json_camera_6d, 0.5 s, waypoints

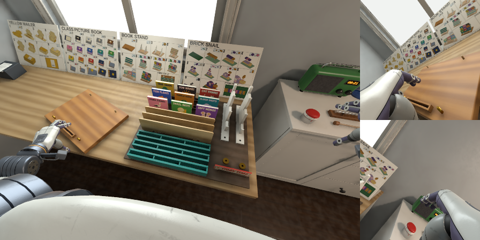R 502 14 459, 13 10 99, 20 -98 8, 96, tips 15 -12 123, 21 106 124, 4 106 125, -13 107 122, -28 104 102. L -497 74 642, -9 19 98, 16 97 -17, 96, tips 15 12 123, 23 -105 125, 6 -106 126, -10 -40 66, -22 -39 60. Base. Head 14 53. Camera 661, 0 -61 -80
{"right": {"position": [0.502, 0.014, 0.459], "rotation": [-0.971, -0.190, 0.147, 0.202, -0.976, 0.075], "gripper": 0.096, "thumb": [0.015, -0.012, 0.123], "index": [0.021, 0.106, 0.124], "middle": [0.004, 0.106, 0.125], "ring": [-0.013, 0.107, 0.122], "little": [-0.028, 0.104, 0.102]}, "left": {"position": [-0.497, 0.074, 0.642], "rotation": [0.982, -0.145, 0.121, 0.165, 0.971, -0.173], "gripper": 0.096, "thumb": [0.015, 0.012, 0.123], "index": [0.023, -0.105, 0.125], "middle": [0.006, -0.106, 0.126], "ring": [-0.010, -0.040, 0.066], "little": [-0.022, -0.039, 0.060]}, "base": [0.000, 0.000, 0.000], "head": [0.243, 0.921]}

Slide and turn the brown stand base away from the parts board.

{"right": {"position": [0.501, 0.014, 0.459], "rotation": [-0.971, -0.187, 0.149, 0.200, -0.977, 0.078], "gripper": 0.096, "thumb": [0.015, -0.012, 0.123], "index": [0.021, 0.106, 0.124], "middle": [0.004, 0.106, 0.125], "ring": [-0.013, 0.107, 0.122], "little": [-0.028, 0.104, 0.102]}, "left": {"position": [-0.494, 0.094, 0.651], "rotation": [0.985, -0.136, 0.110, 0.153, 0.973, -0.172], "gripper": 0.096, "thumb": [0.015, 0.012, 0.123], "index": [0.024, -0.106, 0.125], "middle": [0.006, -0.107, 0.126], "ring": [-0.010, -0.040, 0.066], "little": [-0.021, -0.039, 0.059]}, "base": [0.000, 0.000, 0.000], "head": [0.243, 0.921]}
